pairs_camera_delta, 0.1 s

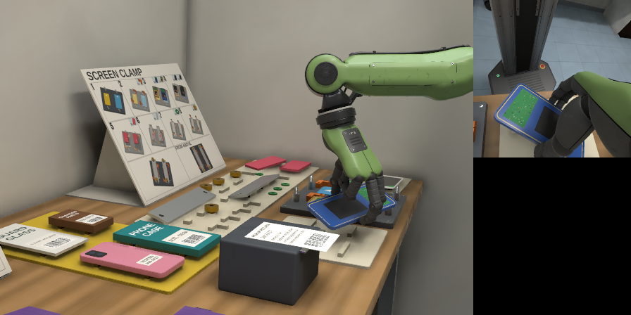R 198 77 1019, -8 84 53, 52 49 -70, 68, tips 15 4 124, 24 87 125, 6 87 126, -10 44 55. Base. Camera 345, 4 -98 -20

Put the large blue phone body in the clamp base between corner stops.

position x=+0 y=-6 z=+2 rotation rx=+2.4 ry=+8.3 rz=+4.6 grip=-15 thumb thumb_x=+0 thumb_y=+12 thumb_z=+0 index index_x=+0 index_y=-5 index_z=+0 middle middle_x=+0 middle_y=-6 middle_z=-1 ring ring_x=+0 ring_y=+0 ring_z=+0 | base forward=+0 left=+0 turn_left=+0.0
